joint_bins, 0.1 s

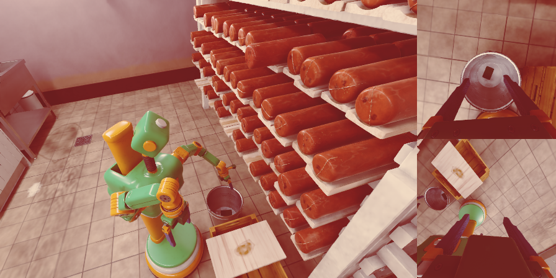R joints 157 18 -138 54 -32 115 -158, 336 -181 932, 0 0 -100, 0 -100 0, 80. L joints -27 57 -2 85 44 -52 -116, 229 444 416, 12 22 -97, 85 -53 -1, 80. Torso joints 511. Camera 626 -418 1617, -41 66 -63, 88 48 -7

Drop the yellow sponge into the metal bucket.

done
